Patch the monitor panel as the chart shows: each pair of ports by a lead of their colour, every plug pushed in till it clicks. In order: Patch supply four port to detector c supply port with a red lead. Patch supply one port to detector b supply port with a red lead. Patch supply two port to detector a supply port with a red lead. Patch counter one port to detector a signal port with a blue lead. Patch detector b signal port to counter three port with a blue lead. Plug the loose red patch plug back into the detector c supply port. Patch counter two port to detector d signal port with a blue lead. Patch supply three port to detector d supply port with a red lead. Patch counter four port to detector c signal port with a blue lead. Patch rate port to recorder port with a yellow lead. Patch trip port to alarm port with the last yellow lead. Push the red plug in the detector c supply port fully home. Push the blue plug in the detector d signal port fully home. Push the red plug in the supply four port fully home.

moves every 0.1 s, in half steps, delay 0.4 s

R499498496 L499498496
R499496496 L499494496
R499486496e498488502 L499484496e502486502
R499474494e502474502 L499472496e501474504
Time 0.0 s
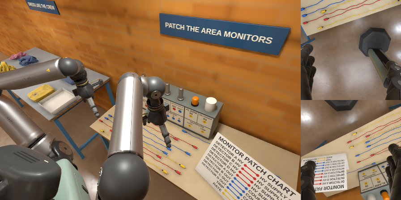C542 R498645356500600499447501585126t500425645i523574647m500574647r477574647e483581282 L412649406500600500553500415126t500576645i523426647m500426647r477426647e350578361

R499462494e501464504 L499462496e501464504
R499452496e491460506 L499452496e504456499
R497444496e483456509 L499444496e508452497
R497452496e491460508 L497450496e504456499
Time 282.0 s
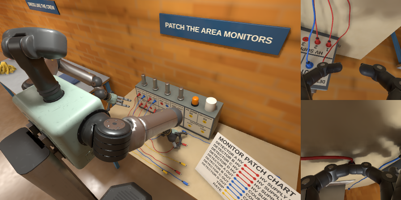C542 R533764417558581491532487594000t500491627i523587640m500502628r477579645e514651380 L420716483524582552406505535027t500523629i523400631m500478630r477397629e342618475

Rt500512491i500494503m500481486r500493503
Rt500508493i500493503m500486490
R500500498t500504496i500493503m500492495r500493503
Rt500500498i500493503m500498498r500493503
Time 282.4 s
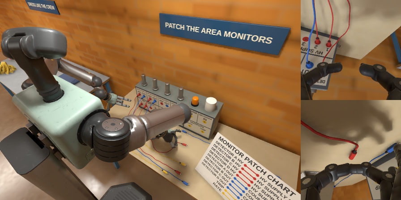C542 R525754413557582506507488599000t500491628i523580644m500502628r477578645e523642377 L420716483524582552406505535027t500523629i523400631m500478630r477397629e341617475

Rt500498500i500498501m500503501r500499500
R502500498t500498500i500503498m500504502r500505498
R512504500t500495500i500511495m500508502r500513494
R523510504t500489500i500520489m500516502r500525487
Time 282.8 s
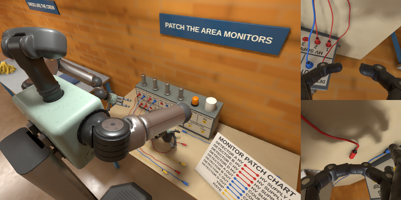C542 R524754413558582506506488599000t500490628i523573647m500502628r477571648e523641377 L420716483524582552406505535027t500523629i523400631m500478630r477397629e342617475

R530514507500502500500t500487501i500521488m500518502r500519490
R530514507t500490501i500521486m500514501r500518489e506510487
R531514505502502500500t500495500i500514490m500507500r500512490e507516481
R531514505502504500500m500502500
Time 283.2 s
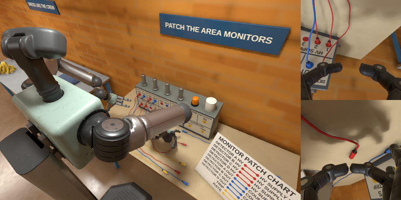C542 R526755413558581506506488599004t500486628i523578645m500508630r477577645e524641377 L420716483524582552406505535027t500523629i523400631m500478630r477397629e341617475

R529516505
R525518506t500501501m500499500
R517520503i500501499r500501500
R510522500r500500501
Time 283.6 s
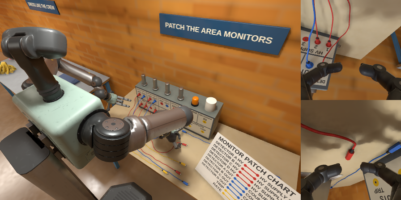C542 R532758415558581505508488599030t500476628i523601631m500523631r477599632e525643374 L420716483524582552406505535027t500523629i523400631m500478630r477397629e341617475

R506524497m500499500r500500501
R502522498t500501500m500499500
R500520498m500499500
R500516498r500501499
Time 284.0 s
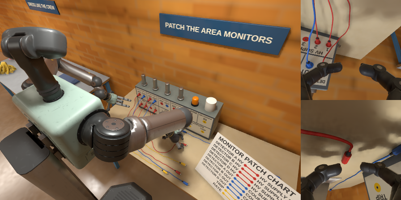C542 R537763417558581505509488599029t500476629i523602629m500523631r477603628e524645373 L420716483524582552406505535027t500523629i523400631m500478630r477397629e341617475

hold
R498504498
hold
hold
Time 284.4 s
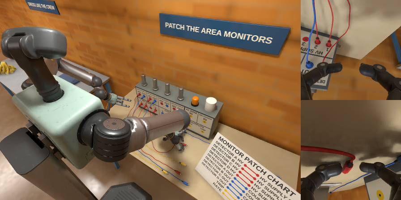C542 R538768417558581504509488599027t500477628i523603629m500522631r477601630e522648374 L420716483524582552406505535027t500523629i523400631m500478630r477397629e341617475

R496506499t500500501m500498500
R494508499502502500500t500503501m500495500
Rm500495500
Rm500495500
Rt500503502m500495500
Rt500503501m500495500
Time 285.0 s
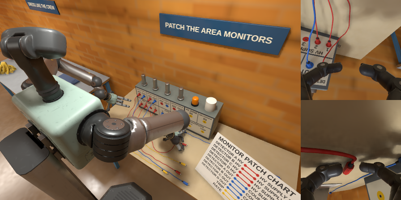C542 R538768416558581504509488599026t500478628i523603629m500521631r477601630e521649374 L420716483524582552406505535027t500523629i523400631m500478630r477397629e342617475

Rm500495500
Rt500503501m500495500
Rt500499501m500499500
Rt500501500i500499501m500497498r500501499
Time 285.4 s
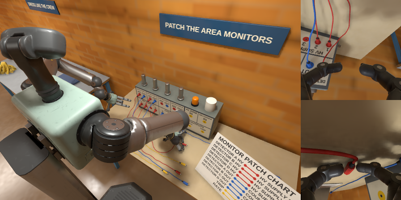C542 R538768416558581504509489599018t500480628i523603629m500515631r477601630e521649374 L420716483524582552406505535027t500523629i523400631m500478630r477397629e342617475

Rt500503499i500495505m500495496r500498502
Rt500504499i500494505m500493496r500494505
Ri500494505m500495497r500492506
Rt500505500i500492506m500495498r500492506
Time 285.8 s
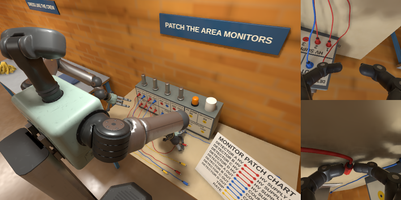C542 R538768416558581504509489599013t500481628i523603629m500511631r477601630e521649374 L420716483524582552406505535027t500523629i523400631m500478630r477397629e342617475

Rt500510497i500495504m500489494
Rt500516492m500480487r500495503
Rt500518490i500495503m500476483r500495503
Rt500519489i500494504m500474481r500494504
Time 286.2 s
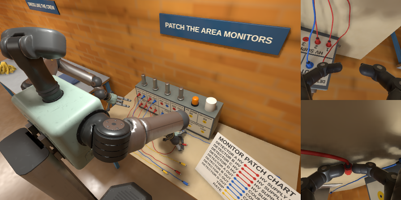C542 R538768416558581504509488599010t500481627i523597634m500509629r477596635e521649374 L420716483524582552406505535027t500523629i523400631m500478630r477397629e342617475

R498502498r500494504
R497496496i500495504r500495503
R494484491498496500500t500519487r500498501
R485468486498490500500
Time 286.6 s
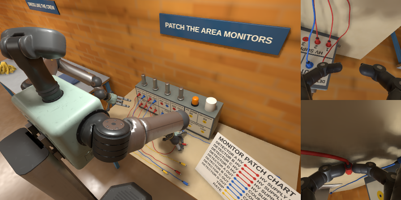C542 R537768417558581505510487599009t500482628i523595635m500509629r477589639e521649374 L420716483524582552406505535027t500523629i523400631m500478630r477397629e342617475

R475454486498484498500t500519487m500473479r500499500e522468498
R467448483498480498500t500516490i500499501m500477484r500497501
R453446484500476500500t500513492i500498501m500482488r500496502e525478481
R437444491500474500500t500514491m500480486r500496502e518486485
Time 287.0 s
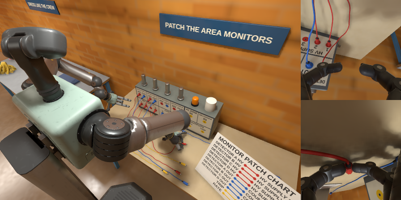C542 R536766417558581506509487599009t500483629i523590639m500509630r477583643e523648373 L420716483524582552406505535027t500523629i523400631m500478630r477397629e341617475

R426442497498474498500t500516490m500477484
R418442504498476498500t500517488i500498501m500475481e486490527
R413444511498474498500t500519487i500497501m500473479e475484543
R412442521498470498500
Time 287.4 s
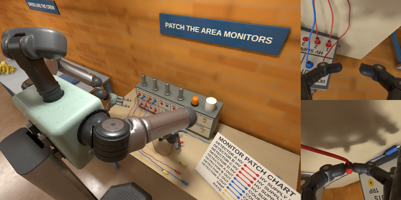C542 R529756414556581514494487599009t500483629i523588641m500509631r477581644e529642370 L420716483524582552406505535027t500523629i523400631m500478630r477397629e341617475

R419442534500468500500i500497502
R429446545500468500500t500519486i500495502
R435446556500464500500t500518487m500474480r500499500
R442446563500462500500t500514490m500479485r500498501
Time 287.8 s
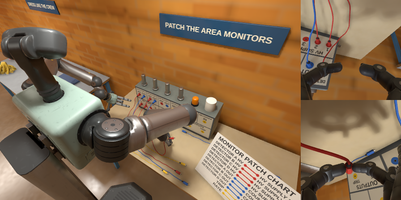C542 R512744415553581524474489596009t500483629i523585642m500509631r477578645e527639374 L420716483524582552406505535027t500523629i523400631m500478630r477397629e341617475

R449450570500462500500t500511493i500494502m500484490r500497501
R455456577500462500500t500510493i500496502m500485491
R469468578500464498500t500512492i500498501m500482489r500499500
R486480582497468496500t500514490i500501500m500480486r500501499e496466513
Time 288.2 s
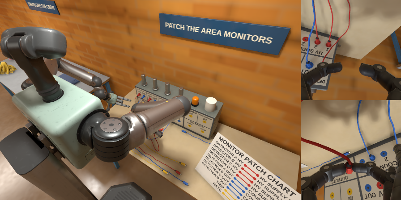C542 R495731425545581536451489586008t500483629i523580644m500509631r477578645e523634382 L420716483524582552406505535027t500523629i523400631m500478630r477397629e342617475

R502494579497474496500t500516489m500477484r500502499e494470513
R515506573497480496500t500517487m500475481e494480511
R522516565497484496500t500519486m500473478e492492510
R527524552m500473479e491502508
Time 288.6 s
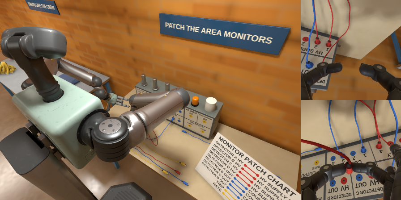C542 R486723442534581547429490569009t500483629i523576646m500509631r477575646e522626385 L420716483524582552406505535027t500523629i523400631m500478630r477397629e342617475

R527524540500496500500
R523520528
R515514516
R507506505t500518487m500475481
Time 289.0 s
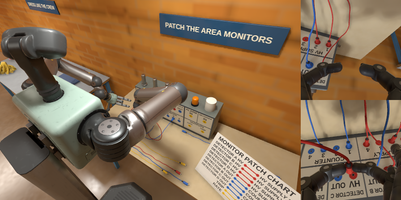C542 R488724459530582549418495557009t500483629i523577646m500509631r477577645e519622389 L420716483524582552406505535027t500523629i523400631m500478630r477397629e342617475

Rt500516491i500498501m500476483r500498501
Rt500512493i500496501m500481488r500496502
Rt500511494i500498501m500483490r500498501
Rt500511494i500501500r500501500
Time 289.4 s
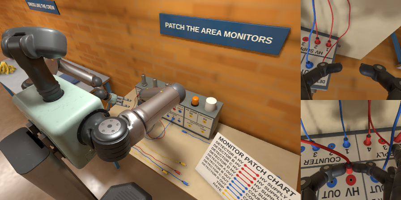C542 R492729467529582550417495556008t500483629i523577646m500509631r477577645e518623390 L420716483524582552406505535027t500523629i523400631m500478630r477397629e342617475

Ri500502499r500502499
R502496498503500504500
R504492501506498509500
R509486505509496515500
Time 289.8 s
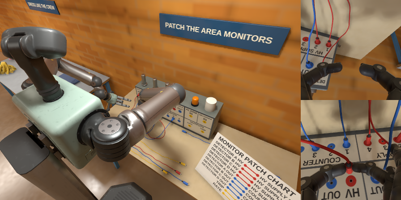C542 R492729467529582550417495556008t500483629i523575646m500509631r477574647e518623390 L420716483524582552406505535027t500523629i523400631m500478630r477397629e342617475

R512482508511494518500i500502499r500501499
R514484510509494519500t500512493m500482488
R515488514509496515500
R513492514506498511500t500511494m500483490
